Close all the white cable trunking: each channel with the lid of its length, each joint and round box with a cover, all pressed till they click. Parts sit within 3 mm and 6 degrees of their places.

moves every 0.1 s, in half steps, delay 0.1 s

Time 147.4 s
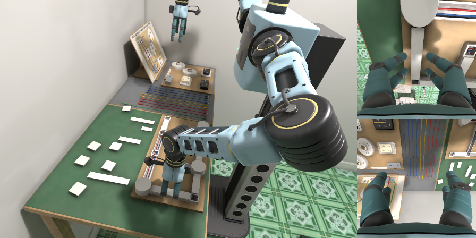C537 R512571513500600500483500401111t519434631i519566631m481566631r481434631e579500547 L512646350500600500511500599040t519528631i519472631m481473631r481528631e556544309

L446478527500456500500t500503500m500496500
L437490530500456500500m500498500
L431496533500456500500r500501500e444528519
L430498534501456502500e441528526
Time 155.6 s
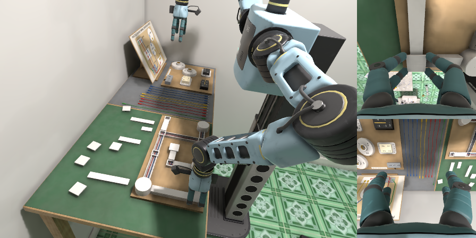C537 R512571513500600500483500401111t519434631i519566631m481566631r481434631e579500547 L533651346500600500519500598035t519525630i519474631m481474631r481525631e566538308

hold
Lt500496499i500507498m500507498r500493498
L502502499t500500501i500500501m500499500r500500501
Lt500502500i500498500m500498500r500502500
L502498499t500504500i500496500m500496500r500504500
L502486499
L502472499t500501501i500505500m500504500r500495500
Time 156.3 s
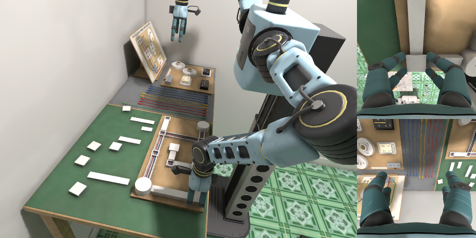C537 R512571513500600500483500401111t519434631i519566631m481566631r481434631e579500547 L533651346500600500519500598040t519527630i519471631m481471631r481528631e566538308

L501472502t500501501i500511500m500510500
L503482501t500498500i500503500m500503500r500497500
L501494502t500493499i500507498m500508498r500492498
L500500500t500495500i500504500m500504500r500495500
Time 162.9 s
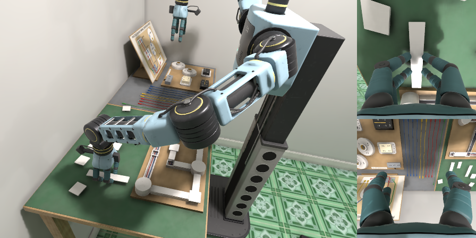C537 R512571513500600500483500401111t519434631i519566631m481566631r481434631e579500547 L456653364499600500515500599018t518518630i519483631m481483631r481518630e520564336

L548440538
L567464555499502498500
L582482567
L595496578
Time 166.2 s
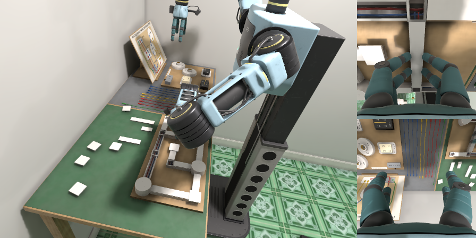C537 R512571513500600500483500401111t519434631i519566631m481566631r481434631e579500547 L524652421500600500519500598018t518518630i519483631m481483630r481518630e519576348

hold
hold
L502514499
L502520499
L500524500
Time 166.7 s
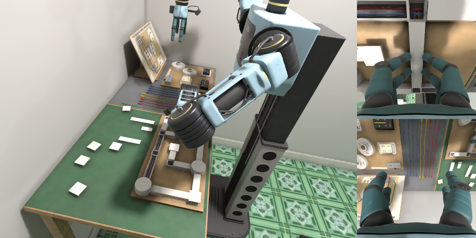C537 R512571513500600500483500401111t519434631i519566631m481566631r481434631e579500547 L524653421500600500519500598018t518518630i519483631m481483630r481518630e519577348

L500526500t500478490i500533481r500468482
hold
L500522500t500478490i500535480m500534480r500467481
L501508497t500477489i500536479m500536479r500466480
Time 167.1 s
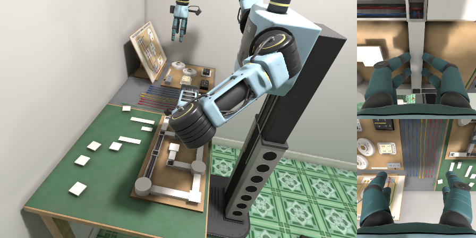C537 R513571513500600500483500401111t519434631i519566631m481566631r481434631e579500547 L524653421499600500519500598018t518517630i519483630m481483630r481517630e519577348

L501492497i500537477m500537477r500465479
L501490497t500476488
hold
L502492499
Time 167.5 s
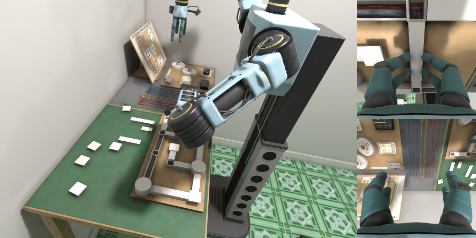C537 R512571513500600500483500401111t519434631i519566631m481566631r481434631e579500547 L524653421500600499519501598018t518517630i519483630m481483630r481517630e519577348

hold
hold
L500496500t500482492i500530485m500529485r500472486
L500498500t500494498i500511497m500511497r500490497
Lt500501500i500499500m500499500r500501500
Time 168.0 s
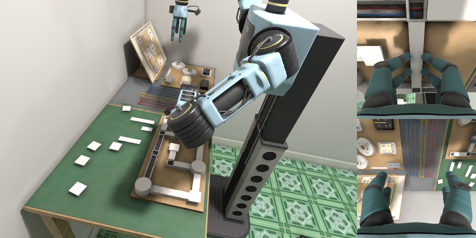C537 R512571513500600500483500401111t519434631i519566631m481566631r481434631e579500547 L524653421500600500519501598018t518517630i519483630m481483630r481517630e519577348

L500494500
L500478500t500502500i500498500m500498500r500502500
L496460500t500503500i500497500m500497500r500503500
L482450505
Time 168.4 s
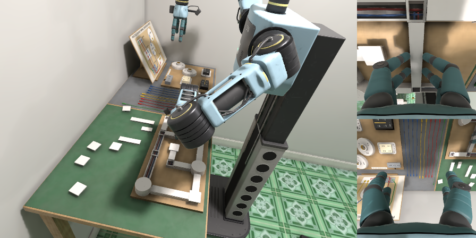C537 R512571513500600500483500401111t519434631i519566631m481566631r481434631e579500547 L524651421500600500519500598023t518519630i519480631m481480631r481520631e519576348

L466454509499498498500t500503501i500497500m500496500r500503500
L442466518t500503501i500497500r500503500
L420480525500496500500
L405490534
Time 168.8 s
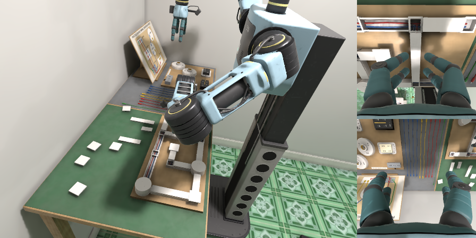C537 R512571513500600500483500401111t519434631i519566631m481566631r481434631e579500547 L518643423500600500518500598030t518523631i519477631m481477631r481523631e517573348

L398496535500496500500t500501500m500499500r500501500
L396498534
L397498534501496502500
L407502530
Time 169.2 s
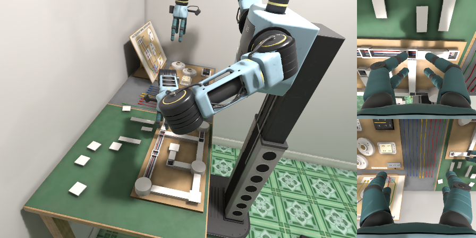C537 R512571513500600500483500401111t519434631i519566631m481566631r481434631e579500547 L500642429501600499516501599033t518524631i519475631m481476631r481524631e513571356

L423508526501496502500
L444518519
L463524511
L482520505
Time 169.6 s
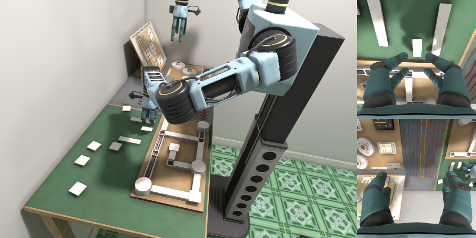C537 R512571513500600500483500401111t519434631i519566631m481566631r481434631e579500547 L486644434501600499514501599033t518525631i519475631m481475631r481525631e510571364

hold
hold
hold
hold
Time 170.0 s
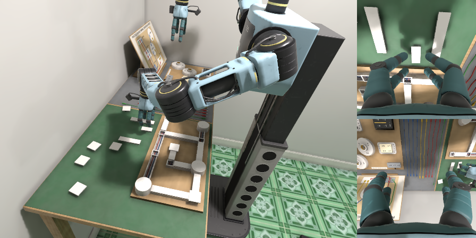C537 R512571513500600500483500401111t519434631i519566631m481566631r481434631e579500547 L483646435500600499514501599033t518525631i519475631m481475631r481525631e510572366

L501500497
L501512497
L503534496501498502500
L503550496
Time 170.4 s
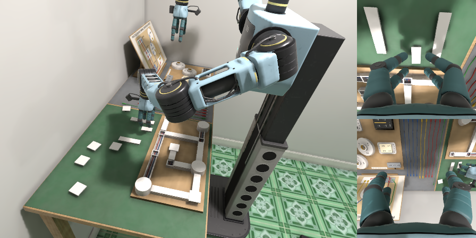C537 R512571513500600500483500401111t519434631i519566631m481566631r481434631e579500547 L483647435500600500514500599033t518525631i519475631m481475631r481525631e510572366

L503552496
L501542497
L504530498
L504518498
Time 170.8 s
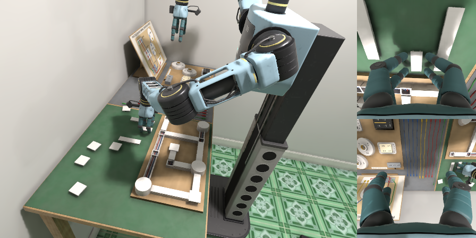C537 R512571513500600500483500401111t519434631i519566631m481566631r481434631e579500547 L483656435500600500513500599033t518525631i519475631m481475631r481525631e512575368

hold
hold
hold
Lt500496500i500505500m500504500r500496500
hold
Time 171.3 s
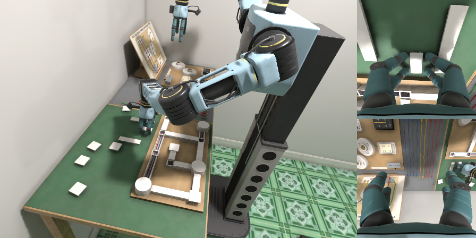C537 R512571513500600500483500401111t519434631i519566631m481566631r481434631e579500547 L483657435499600500513500599033t518524631i519475631m481475631r481524631e512576369

Lt500495500
Lt500496500i500505500m500504500r500496500
Lt500496500i500505500m500504500r500496500
Lt500496500i500505500m500504500r500496500
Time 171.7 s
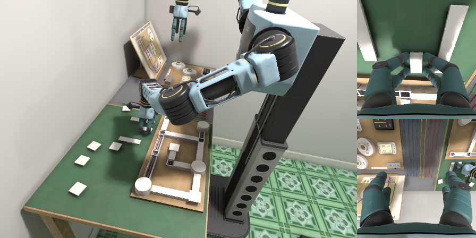C537 R512571513500600500483500401111t519434631i519566631m481566631r481434631e579500547 L483657435499600500513500599024t518519631i519480631m481479631r481520631e512576369

Lt500501500i500501500m500505500r500496500
Lt500495498i500510497m500509497r500492498
Lt500484494i500525489m500523490r500477490
Lt500476488i500536480m500535481r500466481
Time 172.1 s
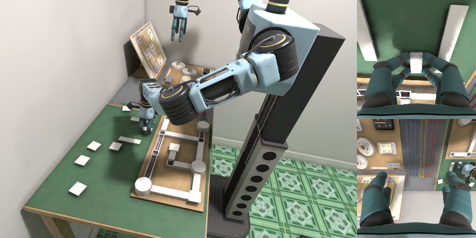C537 R512571513500600500483500401111t519434631i519566631m481566631r481434631e579500547 L483657435499600500513500599021t518518631i519481631m481481631r481518631e512576369

L501496497r500466481
L501480497t500478490i500533482m500532483r500468482
L503458496502504499500t500479491
L505434497502510499500
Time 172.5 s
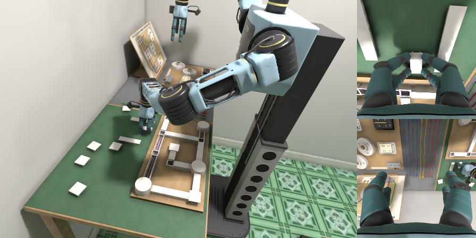C537 R512571513500600500483500401111t519434631i519566631m481566631r481434631e579500547 L483656435499600500513500599018t518516630i519482631m481482630r481517630e512576368

L514428497500520500500r500469483
L527434494500532500500
L540452494499540498500
L552474492499544498500t500480491i500532483m500531484
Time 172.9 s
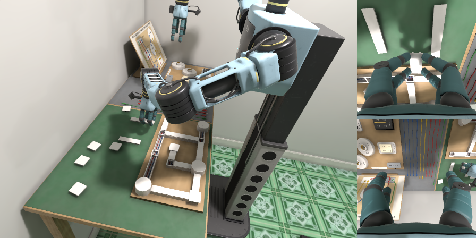C537 R512571513500600500483500401111t519434631i519566631m481566631r481434631e579500547 L486644434499600501527500596018t518517630i519482631m481482630r481517630e510571364

L561490491499544498500r500470484
L568498490500544500500
L570500491500544500500
L572500490499544498500
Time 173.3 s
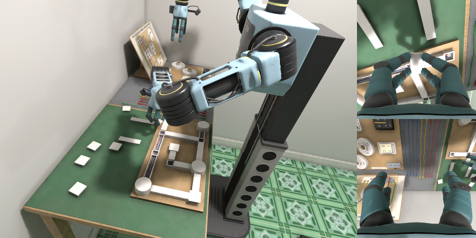C537 R512571513500600500483500401111t519434631i519566631m481566631r481434631e579500547 L496642433499600501551500586018t518517630i519482631m481482630r481517630e510569360

L572500490499544498500
L569500489499544498500
L571500488499544498500
L572500490499544498500
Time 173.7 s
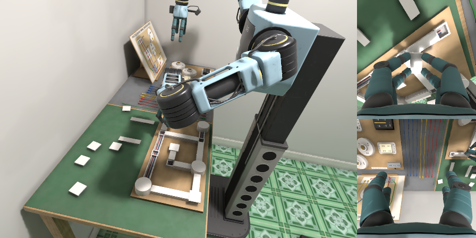C537 R512571513500600500483500401111t519434631i519566631m481566631r481434631e579500547 L509642432499600500573500569018t518517630i519482631m481482630r481517630e511569357

L572500490500542500500
L572500490500542500500
L569498489500544500500
L569498489499544498500
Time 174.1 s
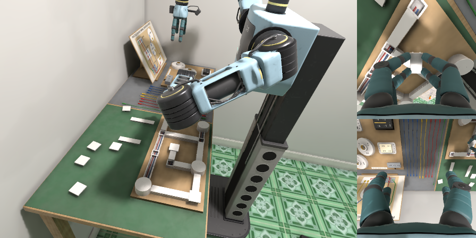C537 R512571513500600500483500401111t519434631i519566631m481566631r481434631e579500547 L521642430499600500588501547018t518517630i519482631m481482630r481517630e512570356

L570500491499544498500e496498509
L570500491499544498500e496500514
L572500490500544500500e495500516
L572500490500544500500
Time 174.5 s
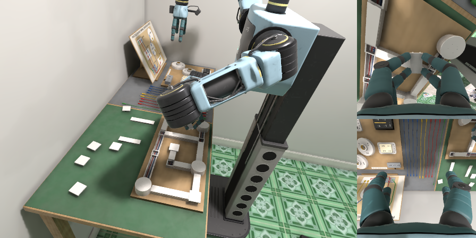C537 R512571513500600500483500401111t519434631i519566631m481566631r481434631e579500547 L533642429499600500598500522018t518517630i519482631m481482630r481517630e511570357

L568502490500544500500
L559504491499544498500
L546512493499538498500
L531518494499532498500
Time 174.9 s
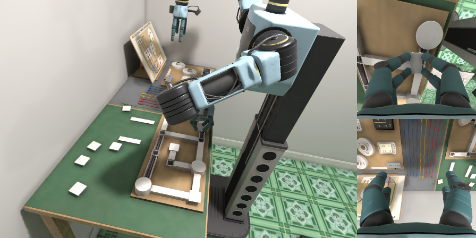C537 R512571513500600500483500401111t519434631i519566631m481566631r481434631e579500547 L544643427499600500600501495018t518517630i519482631m481482630r481517630e511571361

L519518497500522500500
L510510497
hold
hold
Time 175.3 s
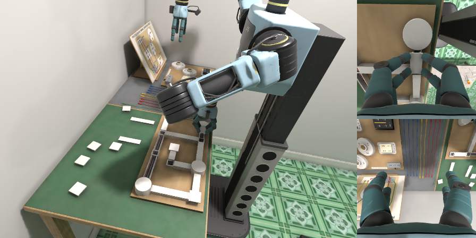C537 R512571513500600500483500401111t519434631i519566631m481566631r481434631e579500547 L548645427499600500598501482018t518517630i519482631m481482630r481517630e511572363

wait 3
L501500497
hold
hold
L503510496
L503520496500502500500
L503526496
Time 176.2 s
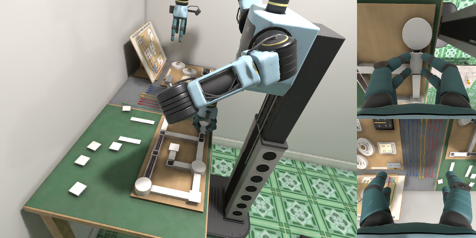C537 R512571513500600500483500401111t519434631i519566631m481566631r481434631e579500547 L548646427499600500598501482018t518517630i519482631m481482630r481517630e511572363

L501524497
L501522497
L503518496
L502518499
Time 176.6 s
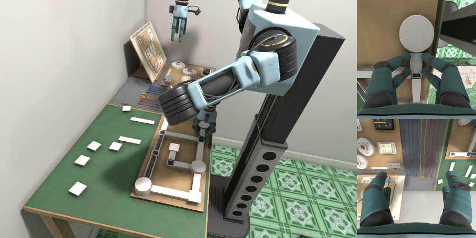C537 R512571513500600500483500401111t519434631i519566631m481566631r481434631e579500547 L548650427500600500598500481018t518517630i519482631m481482630r481517630e512573363

L502516499
Lm500531483r500469483
hold
hold
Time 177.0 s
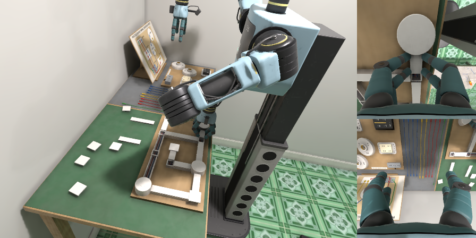C537 R512571513500600500483500401111t519434631i519566631m481566631r481434631e579500547 L548652427499600500598501481018t518517630i519482631m481482630r481517630e512574364

L501514497
L501522497
L501524497
L501526497t500479490i500533482m500532483
Li500534481m500533482r500468482
